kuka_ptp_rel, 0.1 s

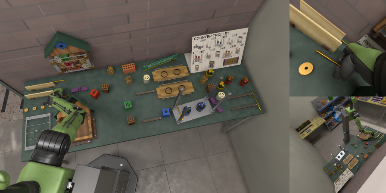R joints 8 34 57 -49 66, 433 -547 -4, 0 0 -100, 41 -91 0, 8, tips 18 30 106, 18 64 107, 7 43 74, -9 40 66. Torso joints 802. Base. Camera -318 -123 1381, 8 -37 -92, -98 -21 -1

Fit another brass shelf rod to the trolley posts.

PTP_REL {A1 0.10, A2 -0.03, A3 -0.22, A4 0.12, A5 -0.07}
GRIP(8.2)
